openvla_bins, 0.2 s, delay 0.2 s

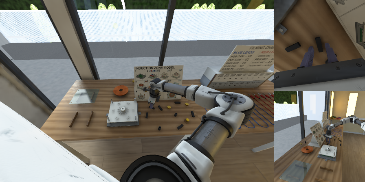R 124 119 747, 0 74 67, 42 -61 67, 33. Base. Camera 629, 0 -73 -68

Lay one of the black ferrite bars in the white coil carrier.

128 129 129 128 128 128 1 128 128 128
